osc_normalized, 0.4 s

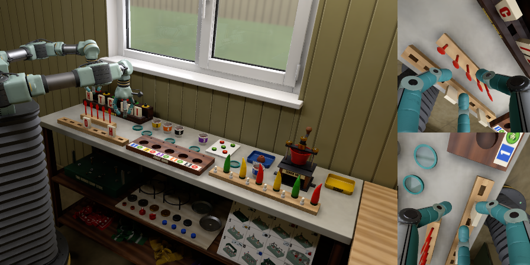R 615 -94 152, 0 1 -100, -99 -12 -1, 43, tips 0 -30 147, 25 15 146, -25 15 147. L 591 214 192, 0 0 -100, 99 11 0, 43, tips 0 30 146, 25 -14 146, -25 -15 146. Base. Camera -163 -1532 809, 61 67 -42, 76 -65 7

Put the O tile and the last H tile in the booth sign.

[-0.230, 0.085, -0.045, -0.001, 0.002, 0.190, 0.40, 0.000, 0.000, 0.000, 0.000, 0.000, 0.000, 0.000, 0.000, 0.000, -0.192, -0.206, -0.133, -0.001, 0.001, 0.102, 0.40, 0.000, 0.000, 0.000, 0.000, 0.000, 0.000, 0.000, 0.000, 0.000, 0.000, 0.000, 0.000]
